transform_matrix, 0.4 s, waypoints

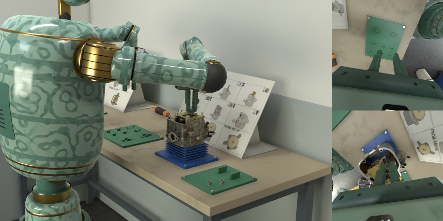R 485 -120 174, 0 0 -100, 94 -34 0, 12. L 394 149 212, 0 1 -100, -100 0 0, 30. Base. Camera -551 -1404 606, 57 78 -26, 81 -58 1
right matrix: 0.342 0.940 0.003 0.485 0.940 -0.342 0.003 -0.120 0.004 0.002 -1.000 0.174; gripper: 0.012
left matrix: -0.002 -1.000 -0.002 0.394 -1.000 0.002 0.010 0.149 -0.010 0.002 -1.000 0.212; gripper: 0.030
base: 0.000 0.000 0.000

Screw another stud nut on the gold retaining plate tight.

right matrix: 0.461 0.887 -0.001 0.485 0.887 -0.461 0.004 -0.119 0.003 -0.002 -1.000 0.174; gripper: 0.000
left matrix: -0.002 -1.000 -0.002 0.394 -1.000 0.002 0.009 0.149 -0.009 0.002 -1.000 0.212
